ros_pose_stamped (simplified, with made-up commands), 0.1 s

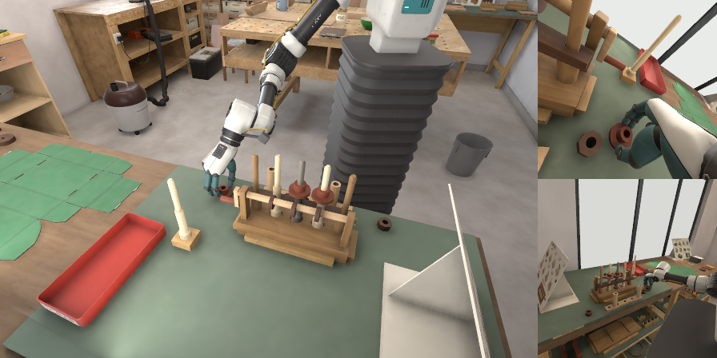R 407 -567 37, 0 0 -100, 78 -63 0, 37, tips 15 21 124, 24 73 125, 7 73 125, -10 41 63, -22 40 56. Base. Camera 1037 -431 607, -76 0 -65, -1 100 1
pose: {position: {x: 0.4067, y: -0.5670, z: 0.0372}, orientation: {x: 0.902, y: 0.432, z: 0.001, w: 0.001}}
gripper: {position: 0.0374}
thumb: {thumb_x: 0.0150, thumb_y: 0.0207, thumb_z: 0.1240}
index: {index_x: 0.0237, index_y: 0.0730, index_z: 0.1251}
middle: {middle_x: 0.0065, middle_y: 0.0732, middle_z: 0.1255}
ring: {ring_x: -0.0098, ring_y: 0.0411, ring_z: 0.0625}
little: {little_x: -0.0218, little_y: 0.0396, little_z: 0.0564}
base: {forward: 0.0000, left: 0.0000, turn_left: 0.000}

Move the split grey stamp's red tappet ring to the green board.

pose: {position: {x: 0.4069, y: -0.5670, z: 0.0373}, orientation: {x: 0.902, y: 0.432, z: 0.001, w: 0.001}}
gripper: {position: 0.0379}
thumb: {thumb_x: 0.0152, thumb_y: 0.0202, thumb_z: 0.1240}
index: {index_x: 0.0238, index_y: 0.0734, index_z: 0.1251}
middle: {middle_x: 0.0066, middle_y: 0.0731, middle_z: 0.1254}
ring: {ring_x: -0.0098, ring_y: 0.0410, ring_z: 0.0641}
little: {little_x: -0.0209, little_y: 0.0395, little_z: 0.0589}
